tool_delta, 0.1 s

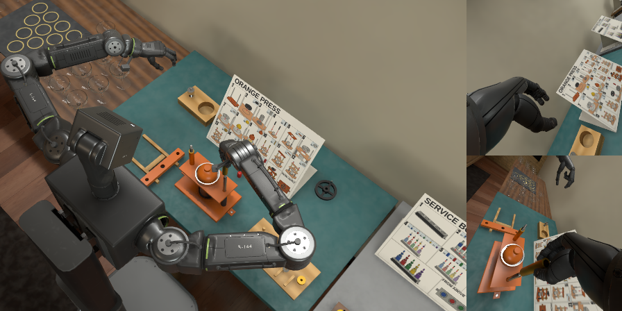R 38 1300 769, 0 100 -2, -30 2 95, 11, tips 13 25 105, 20 49 105, 5 49 106, -9 35 47, -18 35 43. L -169 1246 1113, 41 91 8, -89 42 -19, 34, tips 13 -16 105, 20 -62 105, 5 -63 106, -8 -34 55, -18 -33 49. Base. Camera 1622, 4 85 52, 100 -5 0

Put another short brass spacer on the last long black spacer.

R500499509501499500489t501515495i499493497m499493497r500500500l501499501 L500500500500500500500t500500500i500500500m500500500r500500500l500500500 B500500500
